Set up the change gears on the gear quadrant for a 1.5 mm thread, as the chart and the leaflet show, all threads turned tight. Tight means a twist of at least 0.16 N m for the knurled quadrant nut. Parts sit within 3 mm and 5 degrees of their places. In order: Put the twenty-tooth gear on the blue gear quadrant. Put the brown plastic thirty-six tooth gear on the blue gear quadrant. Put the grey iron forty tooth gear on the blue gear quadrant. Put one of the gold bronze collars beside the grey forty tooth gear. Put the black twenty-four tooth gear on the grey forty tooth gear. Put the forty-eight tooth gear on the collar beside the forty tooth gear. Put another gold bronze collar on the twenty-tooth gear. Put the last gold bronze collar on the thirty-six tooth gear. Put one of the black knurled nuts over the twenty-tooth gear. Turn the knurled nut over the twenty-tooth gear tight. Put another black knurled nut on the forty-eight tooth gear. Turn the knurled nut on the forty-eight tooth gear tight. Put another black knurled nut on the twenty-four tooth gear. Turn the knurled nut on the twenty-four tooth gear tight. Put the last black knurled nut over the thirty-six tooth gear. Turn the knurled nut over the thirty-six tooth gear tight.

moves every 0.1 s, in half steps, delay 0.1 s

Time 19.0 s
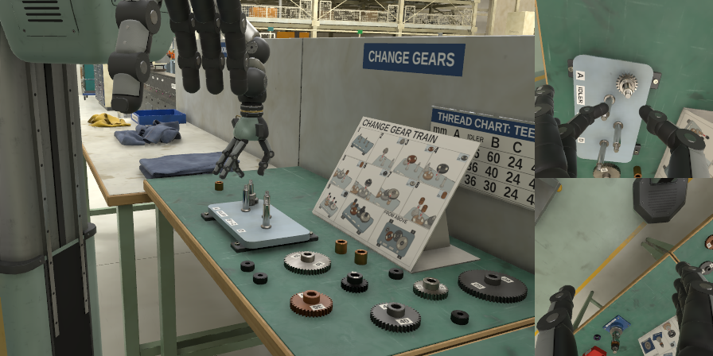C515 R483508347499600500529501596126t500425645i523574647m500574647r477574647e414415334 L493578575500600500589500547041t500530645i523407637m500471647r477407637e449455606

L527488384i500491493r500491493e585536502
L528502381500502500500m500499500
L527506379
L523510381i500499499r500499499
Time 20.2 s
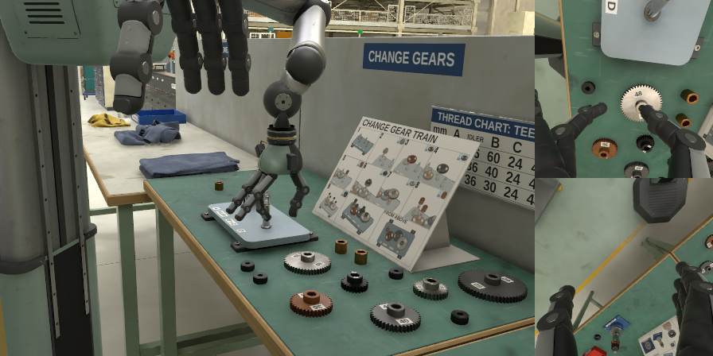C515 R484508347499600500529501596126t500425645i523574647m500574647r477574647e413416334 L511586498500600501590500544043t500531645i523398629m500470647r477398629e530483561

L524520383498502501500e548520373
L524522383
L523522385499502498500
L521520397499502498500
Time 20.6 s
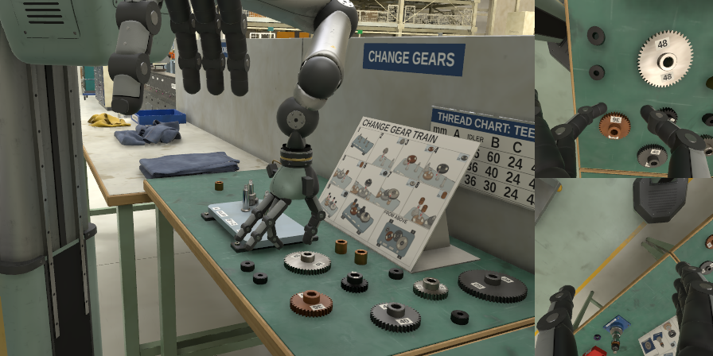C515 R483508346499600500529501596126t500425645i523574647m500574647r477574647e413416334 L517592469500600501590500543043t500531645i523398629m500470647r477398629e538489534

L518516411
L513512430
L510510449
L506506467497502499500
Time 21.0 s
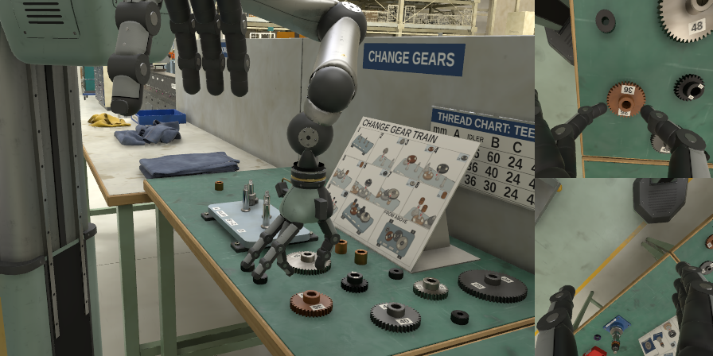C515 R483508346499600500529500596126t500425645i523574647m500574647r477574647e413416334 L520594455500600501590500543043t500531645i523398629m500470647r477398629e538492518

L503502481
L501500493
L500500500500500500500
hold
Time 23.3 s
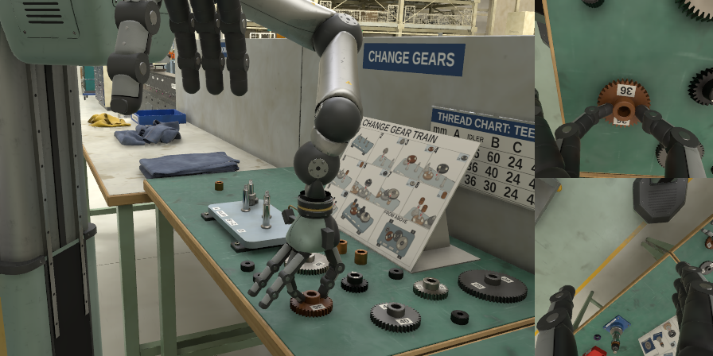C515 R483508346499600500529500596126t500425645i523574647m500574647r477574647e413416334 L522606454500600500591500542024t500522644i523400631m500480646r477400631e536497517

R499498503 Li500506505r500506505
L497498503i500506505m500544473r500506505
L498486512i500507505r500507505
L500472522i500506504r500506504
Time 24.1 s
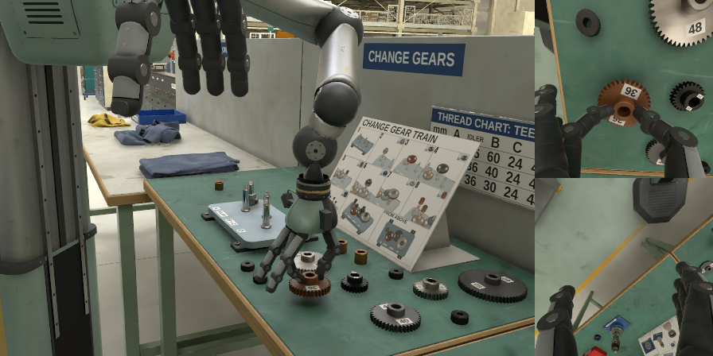C515 R483508346499600500529500596126t500425645i523574647m500574647r477574647e413416334 L522598466500600500591500542021t500520644i523413641m500482645r477413641e538491533

L486456622t500472486i500505502m500541475r500505502e485456618
L483458623e474452618
L478458623i500505502r500505502
L473460621
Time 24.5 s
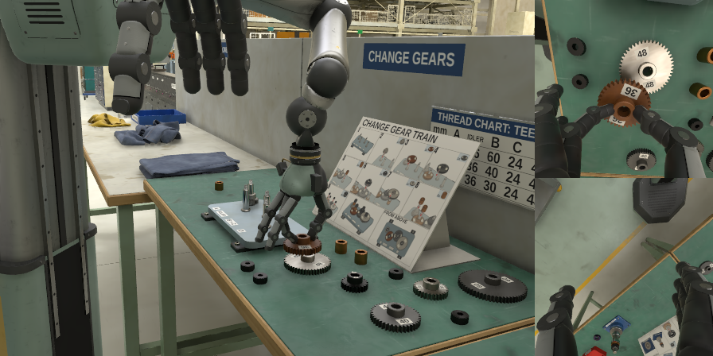C515 R483508347499600500529500596126t500425645i523574647m500574647r477574647e413416334 L519588492500600500591500542021t500520644i523419643m500482645r477419643e532481559

L469462622
L467464621
L463466623
L460468620501502502500
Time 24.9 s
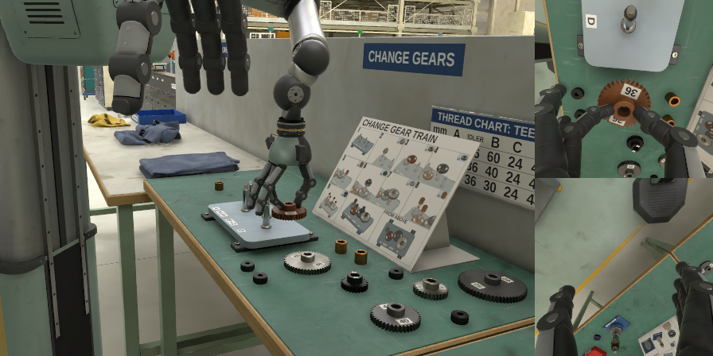C515 R483508347499600500529500596126t500425645i523574647m500574647r477574647e413416334 L513580519501600499591500542021t500520644i523421644m500482645r477421644e510473588

L455470617
L451472619
L447478616
L446484612e322466535
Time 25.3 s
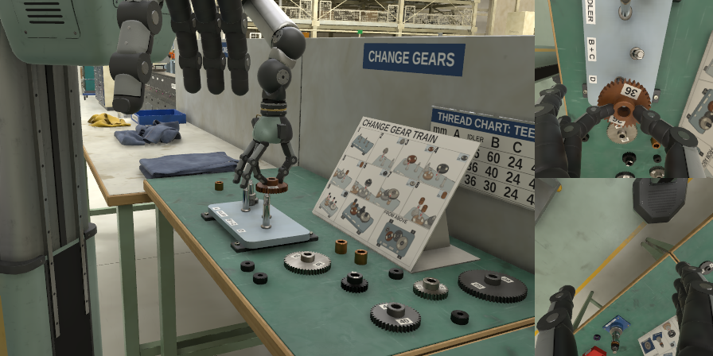C515 R483508347499600500529500596126t500425645i523574647m500574647r477574647e413416334 L503574545500600500591500541021t500520644i523421644m500482645r477421644e474464605

L446494601e342472514
L450504585e377478500
L461518565
L472526544
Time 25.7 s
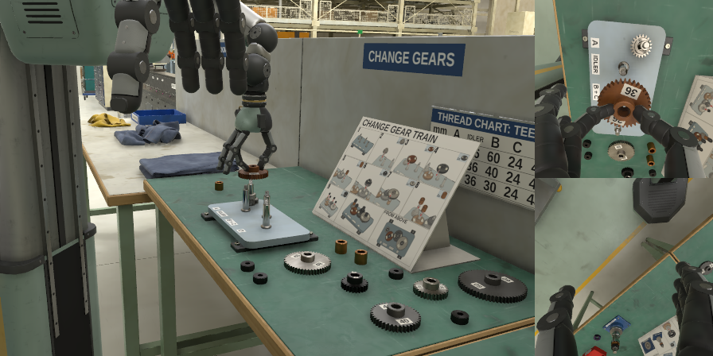C515 R483508347499600500529500596126t500425645i523574647m500574647r477574647e414416334 L492574565500600500591500541021t500520644i523421644m500482645r477421644e446459606

L486524523
L493518509
L496510501
hold
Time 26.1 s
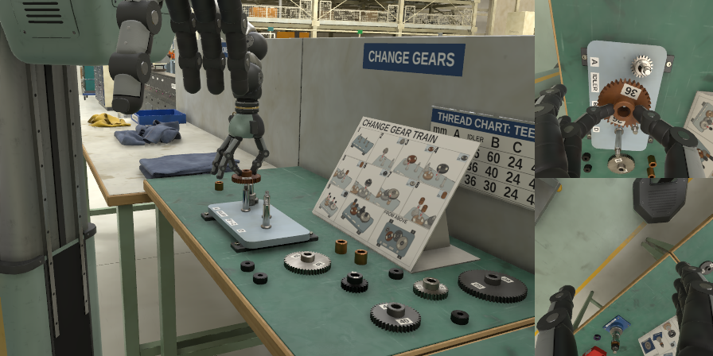C515 R484508347499600500529501596126t500425645i523574647m500574647r477574647e414416334 L490579569500600500591500541021t500520644i523421644m500482645r477421644e445459606

hold
hold
hold
hold
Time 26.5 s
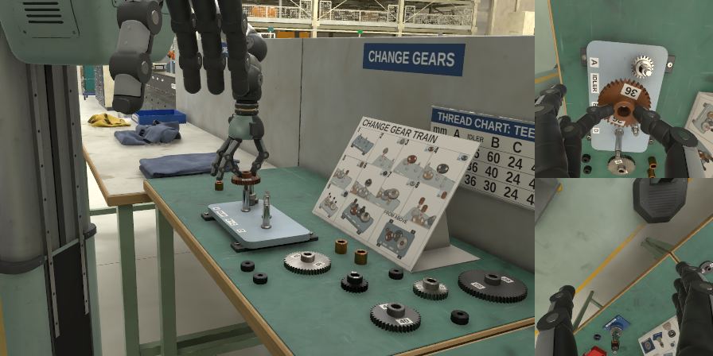C515 R483508347499600500529501596126t500425645i523574647m500574647r477574647e414416334 L489579569500600500591500541021t500520644i523421644m500482645r477421644e445459606

L497498499
hold
L497498499
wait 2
L497504499
L497510499
L500516500
L500520500
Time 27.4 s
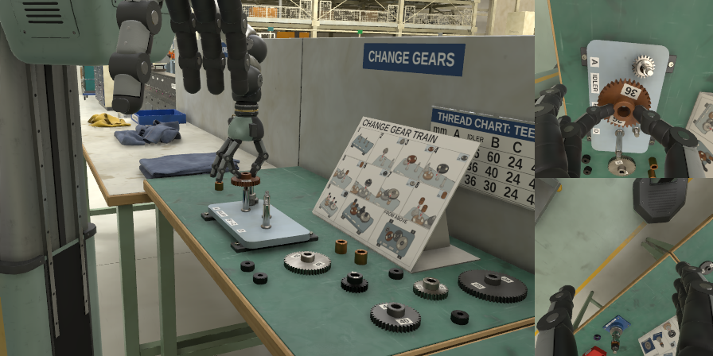C515 R483508347499600500529501596126t500425645i523574647m500574647r477574647e414416334 L490581569500600500591500541021t500520644i523421644m500482645r477421644e447460606

L497516499
L496510500
L498508501e500508500
L498508501e501506497
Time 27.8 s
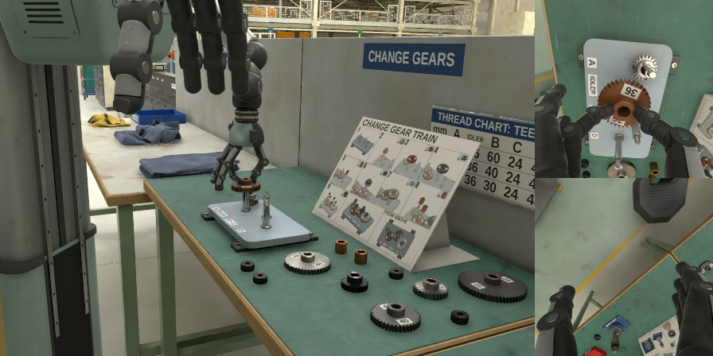C515 R484508347499600500529501596126t500425645i523574647m500574647r477574647e414416334 L490584569500600500591500541021t500520644i523421644m500482645r477421644e449461607

L497506499e507502501
L497504499e513496501
Le510496503
hold
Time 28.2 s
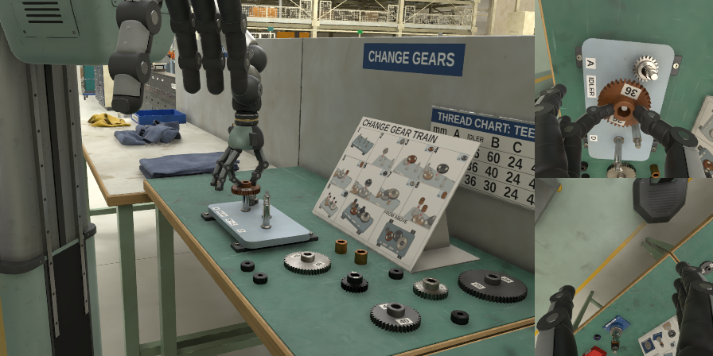C515 R483508347499600500529501596126t500425645i523574647m500574647r477574647e414416334 L490586569500600500591500541021t500520644i523421644m500482645r477421644e451461607

hold
hold
L498514501500504500500e524498501
L498530501500506500500e547494498
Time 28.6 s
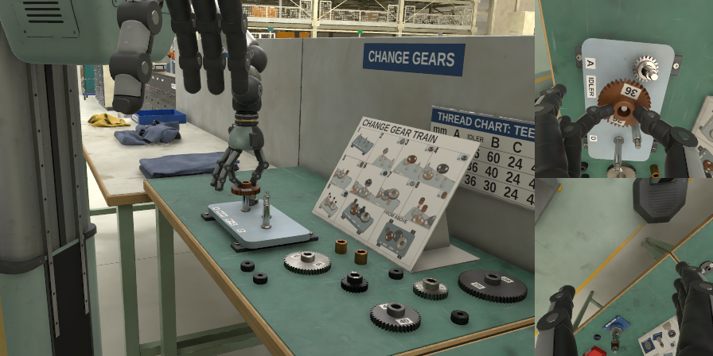C515 R483508347499600500529501596126t500425645i523574647m500574647r477574647e414416334 L490586569500600500591500541021t500520644i523421644m500482645r477421644e453461607

L498538501500504500500e556500499
L498536501500502500500e551506499
L497524499e540504497
L497512499e523500497
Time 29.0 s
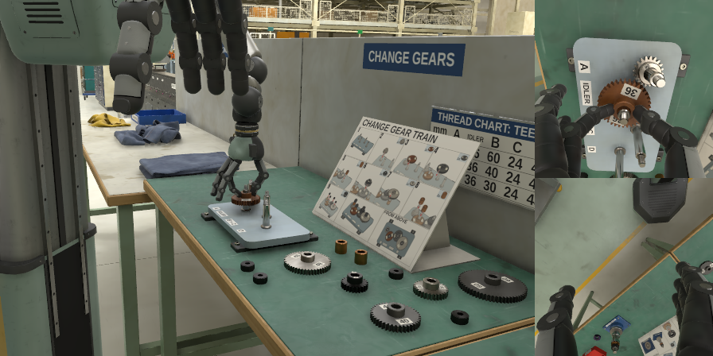C515 R484508347499600500529501596126t500425645i523574647m500574647r477574647e414416334 L490595569499600500593501538021t500520644i523421644m500482645r477421644e464461606

L496506500499500498500e516498498
L497506499e519500499
L498508501e516502498
L497508499e513504499
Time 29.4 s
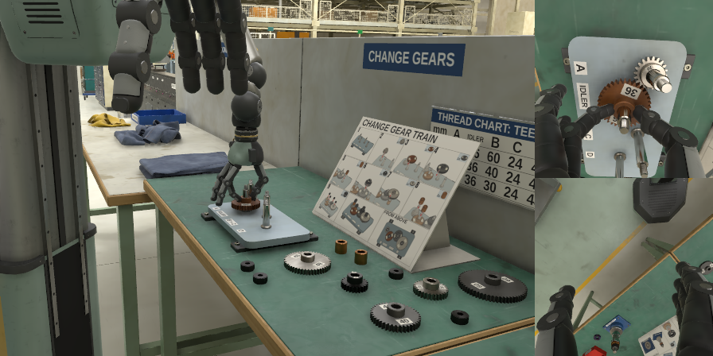C515 R483508347499600500529501596126t500425645i523574647m500574647r477574647e414416334 L490596569500600500593500538021t500520644i523421644m500482645r477421644e468461606

L497506499e514504498
L497504499e514502498
hold
hold
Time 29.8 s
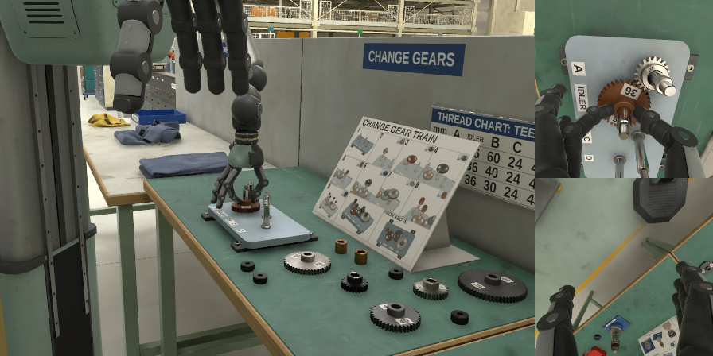C515 R483508347499600500529501596126t500425645i523574647m500574647r477574647e414416334 L490597569500600500593500538021t500520644i523421644m500482645r477421644e470461606

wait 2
Lt500485494m500523490
L497498499t500501500m500501500
L497496499m500500501e507496497
L497492499m500499500e506490498
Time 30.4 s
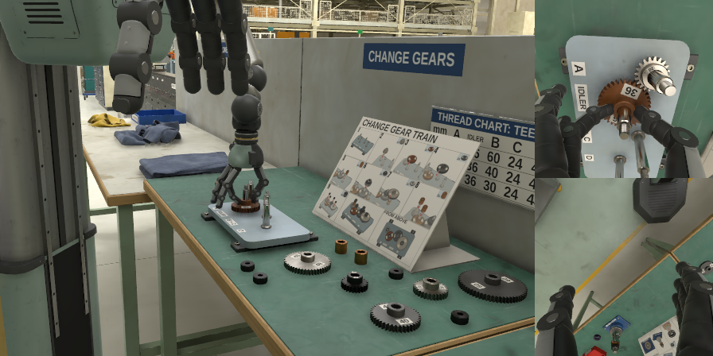C515 R483508347499600500529501596126t500425645i523574647m500574647r477574647e414416334 L490597569500600500593500538024t500522644i523421644m500480646r477421644e470461606

L498478501t500500499e486486502
L498460501m500500499
L497438499t500504500i500498499m500496500r500498499
L501426491t500508501i500488494m500491500r500488494
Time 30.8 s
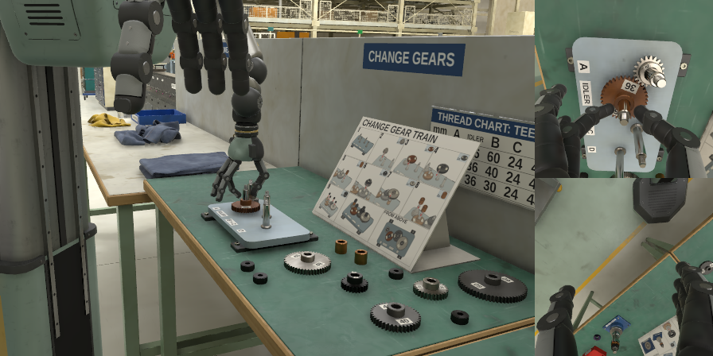C515 R484508347499600500529501596126t500425645i523574647m500574647r477574647e413416334 L490589569500600500593500538026t500523643i523421644m500479646r477421644e464456606

L521440455t500508501i500486492r500486492
L543468414t500506501i500486492m500494501r500486492
L559488390i500487491r500487491
L563498382i500490492r500490492
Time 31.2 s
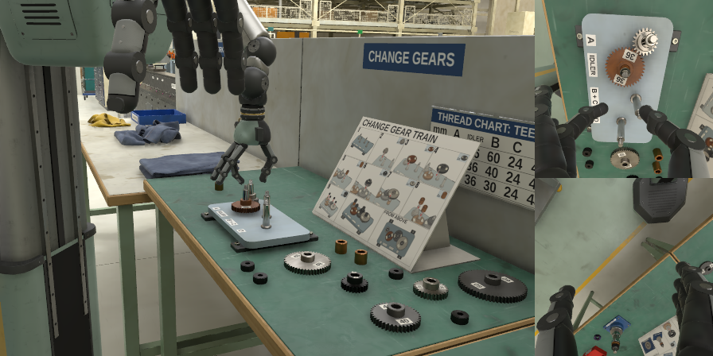C515 R483508347499600500529501596126t500425645i523574647m500574647r477574647e413416334 L497580553500600500593500537041t500530645i523404635m500471647r477404635e473460605

L559504384
L555504385t500501500i500497497r500497497e636570441
L554504383
L555506385i500497498r500497498
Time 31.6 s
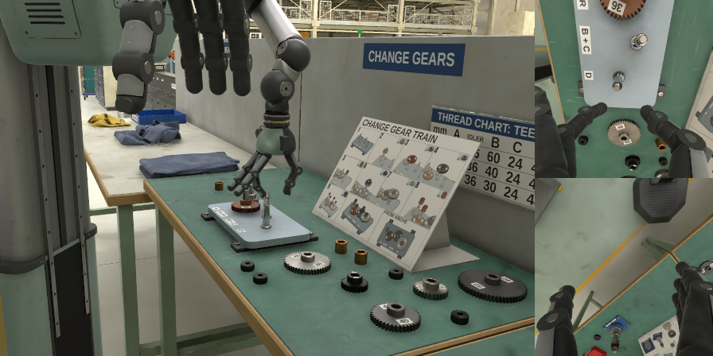C515 R484508347499600500529501596126t500425645i523574647m500574647r477574647e413416334 L511581528500600500593500538043t500531645i523401632m500470647r477401632e501475593

L554510383500498500500e620542396
L557508384i500496496r500496497
L560508386i500498498
L557510384
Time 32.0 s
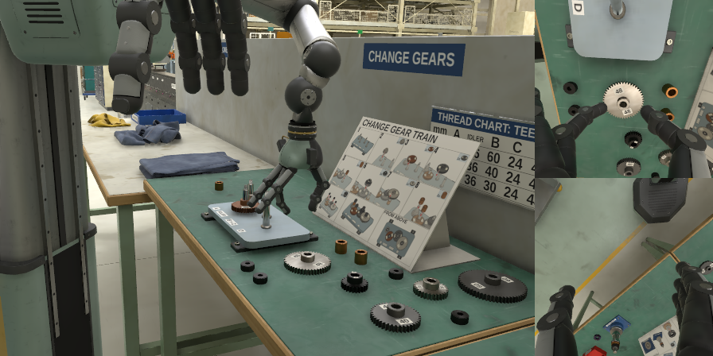C515 R484508347499600500529501596126t500425645i523574647m500574647r477574647e413416334 L524584503500600500592500539043t500531645i523398630m500470647r477398629e524484570

L555512385
L554510388e554508383
L556512387e546504378
L557512389501500497500e532510381
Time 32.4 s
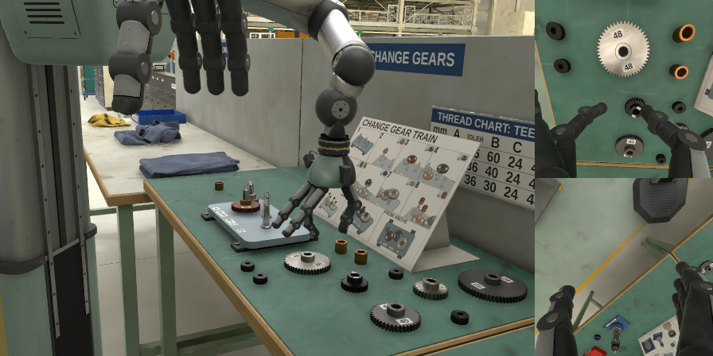C515 R483508347499600500529501596126t500425645i523574647m500574647r477574647e413416334 L536586477499600500592501539043t500531645i523398629m500470647r477399630e536487544

L556514387e521512381
L555516390
L550516400
L542516416
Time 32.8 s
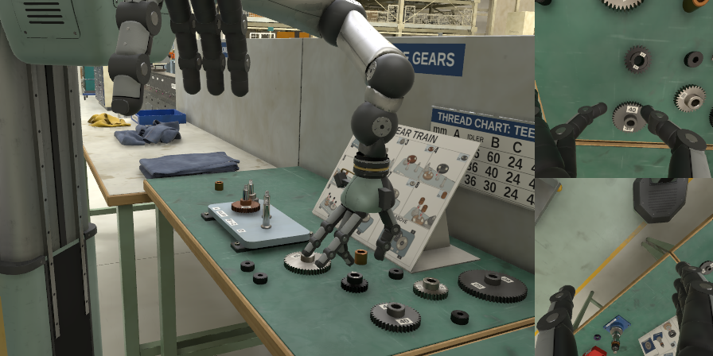C515 R483508346499600500529501596126t500425645i523574647m500574647r477574647e413416334 L548590453499600501592500539043t500531645i523398629m500470647r477399630e539489519

L534516435
L524516454
L515514472
L507510486499498498500
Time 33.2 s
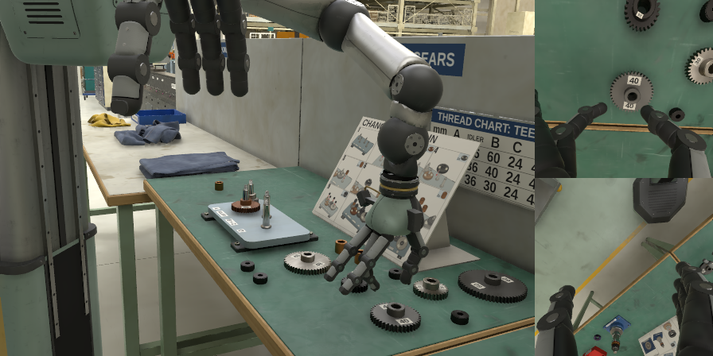C515 R483508346499600500529500596126t500425645i523574647m500574647r477574647e413416334 L554594441499600501592500539043t500531645i523398629m500470647r477399630e537491505

L503504497
hold
hold
hold
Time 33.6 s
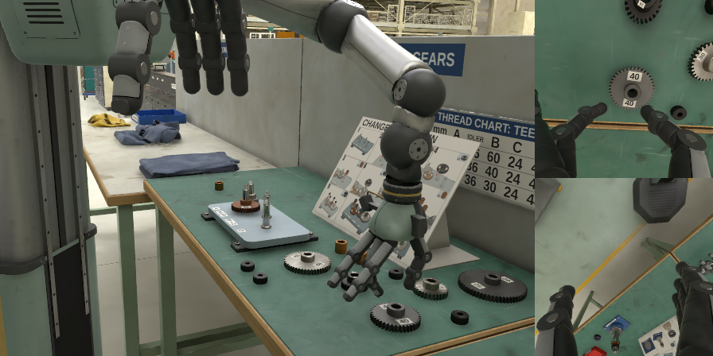C515 R483508346499600500529500596126t500425645i523574647m500574647r477574647e413416334 L555595441500600500592500540043t500531645i523398629m500470647r477399630e537492504

hold
L500498504
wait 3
L503506507
L505514513
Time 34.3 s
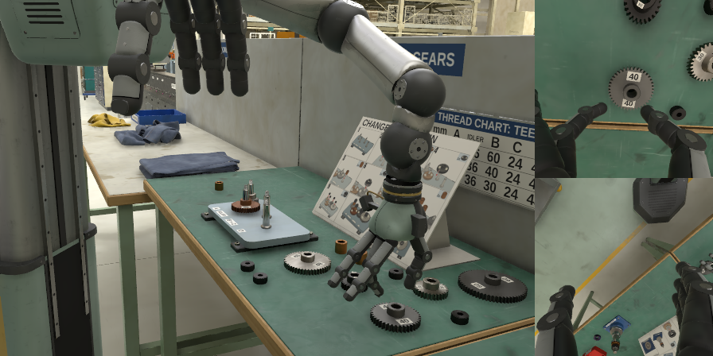C515 R483508346499600500529500596126t500425645i523574647m500574647r477574647e413416334 L555595441500600500592500540043t500531645i523398629m500470647r477399630e537492505

L507520517
L508522514
L504528509497500499500
L500528506t500499500m500502500
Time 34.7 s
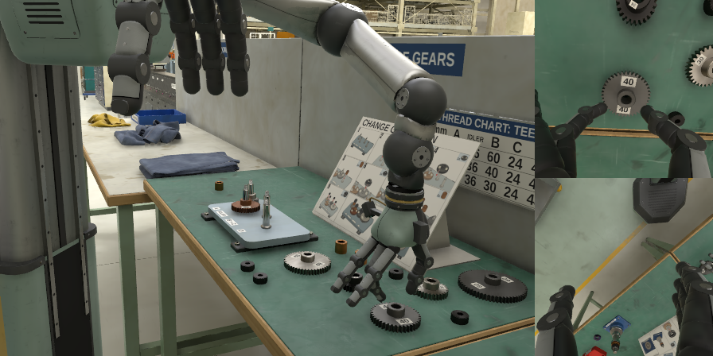C515 R483508346499600500529500596126t500425645i523574647m500574647r477574647e413416334 L557600444500600500592500540043t500531645i523398629m500470647r477399630e536494505

L500526504t500495500m500506500
L499520503t500492500m500509500
L496514501t500489500m500511500
L499508503t500495500m500506500
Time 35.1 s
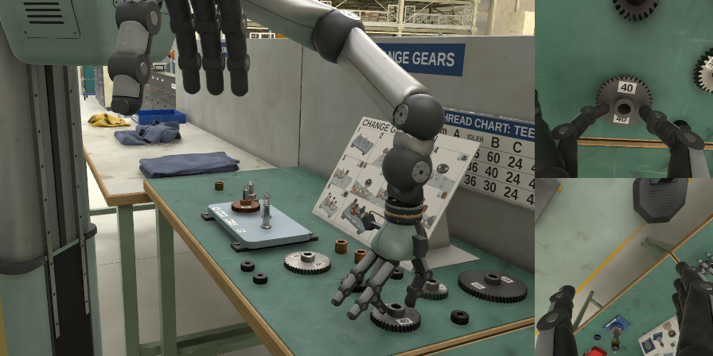C515 R483508346499600500529500596126t500425645i523574647m500574647r477574647e413416334 L557605444500600500592500540032t500526645i523398629m500477647r477399630e535497504

Lt500500501m500502499
Lt500489496i500502502m500518493r500501500
Lt500477490i500506505m500535482r500503503
Lt500468484m500545472r500506505
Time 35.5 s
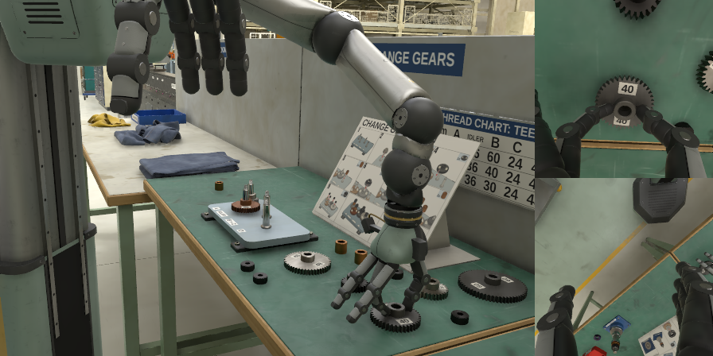C515 R483508346499600500529500596126t500425645i523574647m500574647r477574647e413416334 L557606444500600499592500540024t500523644i523399631m500481646r477401633e535497504

L498498505i500506505m500543472r500506505
L497482508t500469484i500506505m500544472r500506505
L496464517i500507505r500506504
L493450537t500470485i500507505m500543473
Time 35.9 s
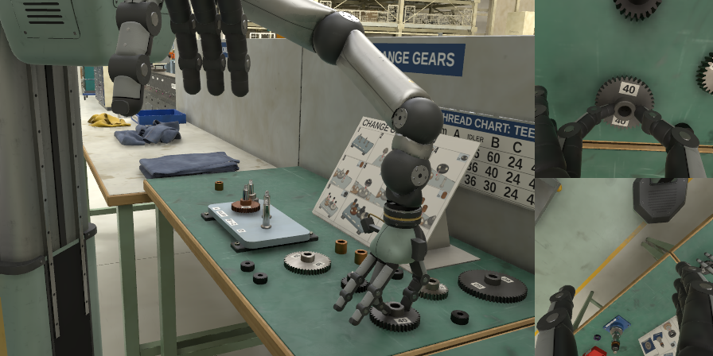C515 R484508346499600500529500596126t500425645i523574647m500574647r477574647e413416334 L557604445500600500592500540021t500521644i523405636m500483646r477407637e536496507

L487446564m500542473r500503502
L480446590t500471486i500505503m500542474r500505503e517466595
L473450610501500502500e508466611
L465456622e497470620
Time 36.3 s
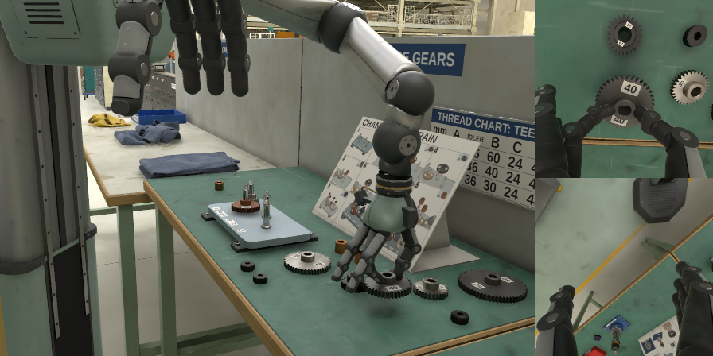C515 R483508346499600500529500596126t500425645i523574647m500574647r477574647e413416334 L554593460501600500592499540021t500521644i523413641m500482646r477413641e539489528

L461462623i500504502r500503501e484474621
L456468621e473476616
L452470621t500472486i500504502m500541474r500503501e463472618
L449472620i500503502m500541475r500505502
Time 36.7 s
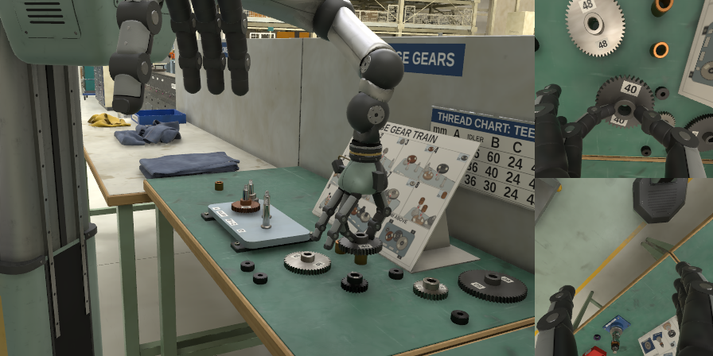C515 R483508347499600500529500596126t500425645i523574647m500574647r477574647e413416334 L545586486501600500592499540021t500521644i523417643m500482646r477417643e533483555

L445474621
L441478621501498502500
L439478617i500500499m500541474r500502501
L436480614
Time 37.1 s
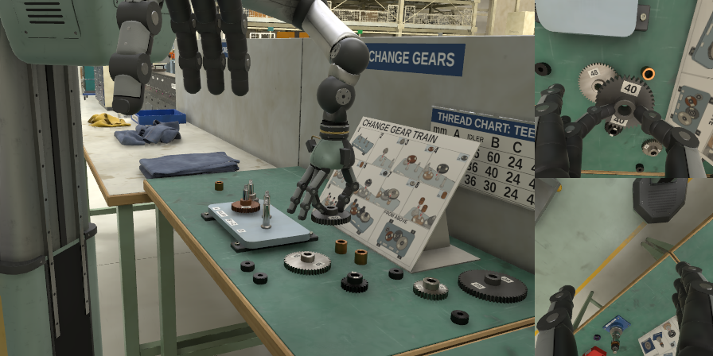C515 R483508347499600500529500596126t500425645i523574647m500574647r477574647e413416334 L533581513501600500592500540021t500521644i523419644m500482646r477421644e517477580

L433482611
L427484609t500471486i500503501
L427486607
L428490596
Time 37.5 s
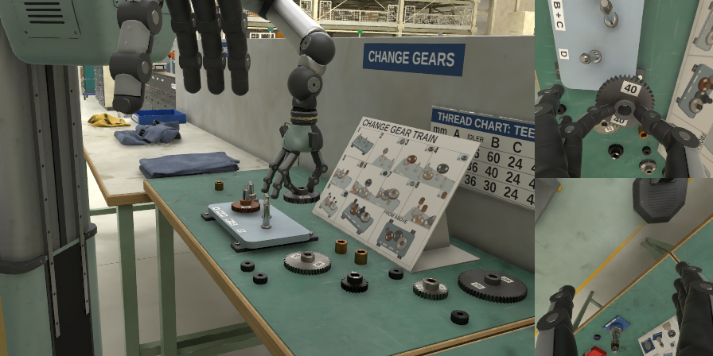C515 R483508347499600500529501596126t500425645i523574647m500574647r477574647e413416334 L519578537501600500592499540021t500521644i523420644m500482646r477422645e492469599

L437492579
L446496563
L460502546e436480517
L473506528
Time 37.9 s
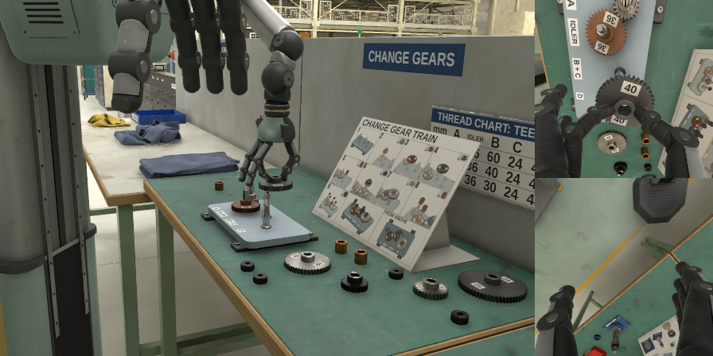C515 R483508347499600500529501596126t500425645i523574647m500574647r477574647e413416334 L506577553500600500592500540021t500521644i523422645m500482646r477422645e473462605

L486506514
hold
L496498501
hold
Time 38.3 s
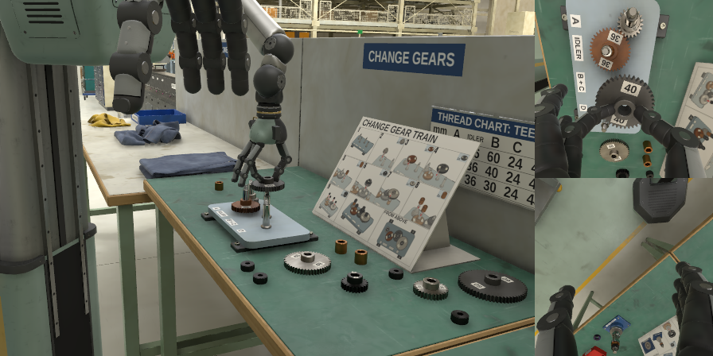C515 R484508347499600500529501596126t500425645i523574647m500574647r477574647e414416334 L504579556500600500592500540021t500521644i523422645m500482646r477422645e471462606

hold
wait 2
L497496497
hold
hold
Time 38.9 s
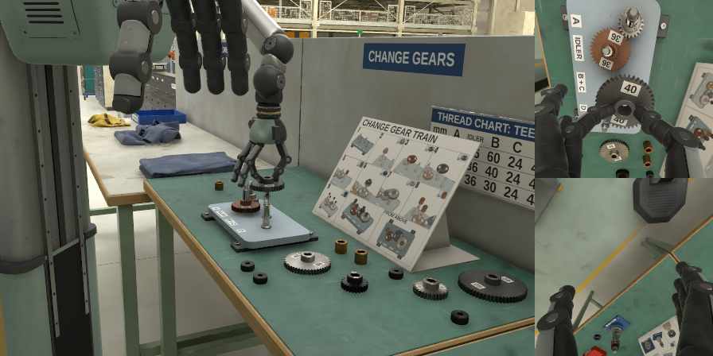C515 R483508347499600500529501596126t500425645i523574647m500574647r477574647e413416334 L503579556500600500592500540021t500521644i523422645m500482646r477422645e471462606

hold
L497502497498500501500
L496508495
L497514497
L497516499
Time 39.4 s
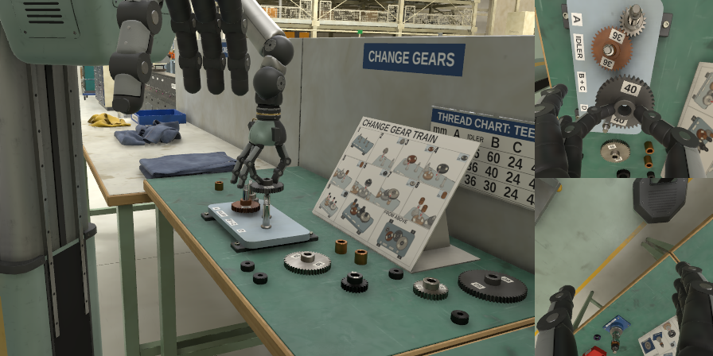C515 R483508347499600500529501596126t500425645i523574647m500574647r477574647e413416334 L503581555500600499592500540021t500521644i523422645m500482646r477422645e473462605

L496512500
L497508499
L498506501
L498504501
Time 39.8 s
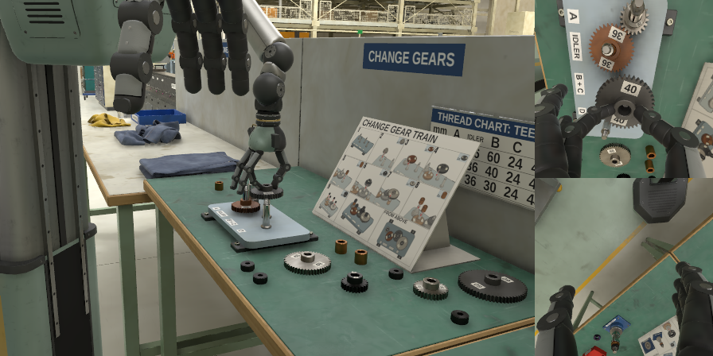C515 R484508347499600500529501596126t500425645i523574647m500574647r477574647e413416334 L503584555500600499592500540021t500521644i523422645m500482646r477422645e475463605

L497502499
L497502499
hold
hold
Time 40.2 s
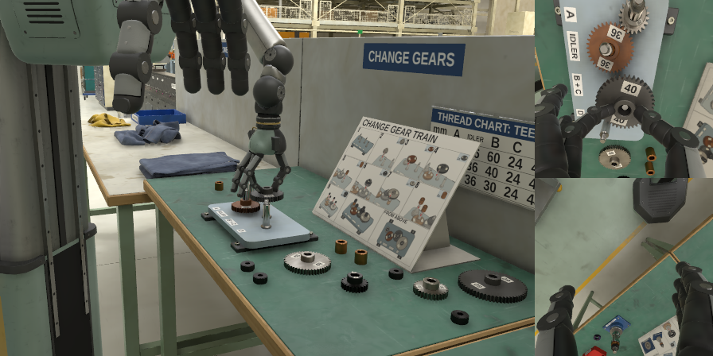C515 R484508347499600500529501596126t500425645i523574647m500574647r477574647e413416334 L503586555500600499592500540021t500521644i523422645m500482646r477422645e476464605

hold
L497512499502506499500
L497528499502510499500
L498536501500510500500
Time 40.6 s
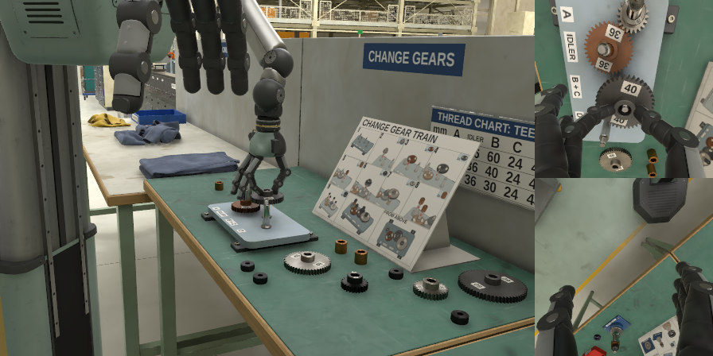C515 R483508347499600500529501596126t500425645i523574647m500574647r477574647e413416334 L503589555500600500593500537021t500521644i523422645m500482646r477422645e478465604

L497532499
L496522500500502500500
L496510500
L496506500
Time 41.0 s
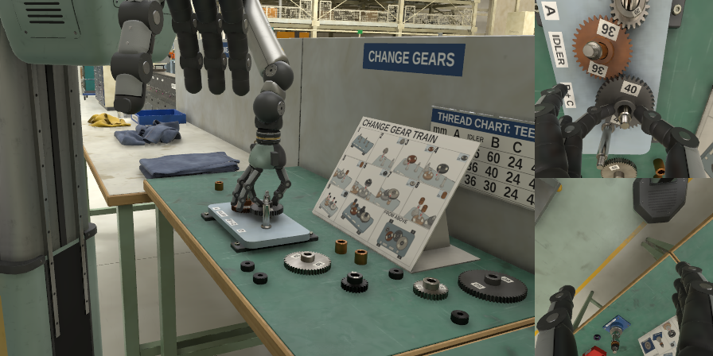C515 R484508347499600500529501596126t500425645i523574647m500574647r477574647e413416334 L503595555500600500594500534021t500521644i523422645m500482645r477422645e482467603

L496506500
L496506500
L497506499
L497504499
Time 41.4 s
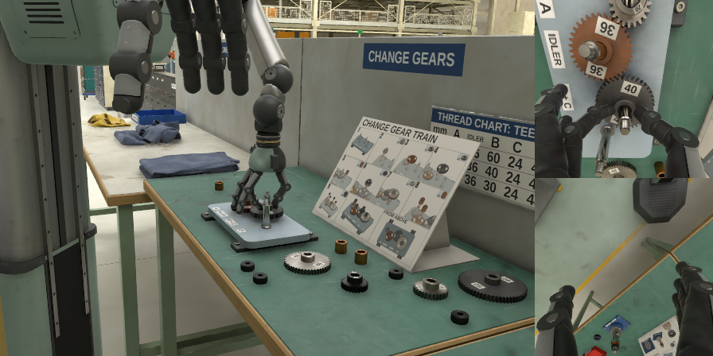C515 R483508347499600500529501596126t500425645i523574647m500574647r477574647e413416334 L503597555500600500594500534021t500521644i523422645m500482645r477422645e484468602

L496502500
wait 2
L496500500t500485494m500523490
Lt500499500m500501500
L496496500t500501500m500499500
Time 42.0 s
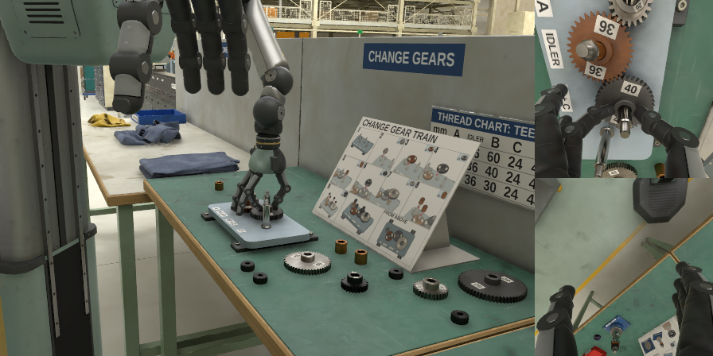C515 R483508347499600500529501596126t500425645i523574647m500574647r477574647e413416334 L503597555500600500594500534022t500522644i523422645m500482646r477422645e484469602

L498492501
L498478501t500499499
L498458501t500500499m500499500
L497438499t500504500i500498499m500495500r500498499
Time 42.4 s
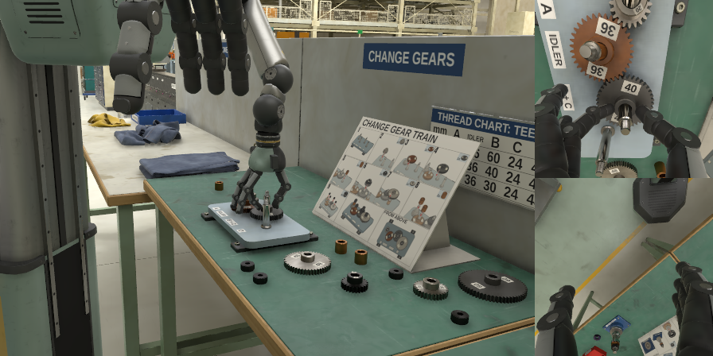C515 R484508347499600500529501596126t500425645i523574647m500574647r477574647e413416334 L503593555500600500594500534025t500523644i523422645m500481646r477422645e480466603

L499426498500508500500t500508501i500488494m500490501r500488494
L503436497500544500500i500483491r500486492
L506458493500584500500i500484490r500486492e482494503
L516472485500602500500i500488491m500497500r500487491e504506499
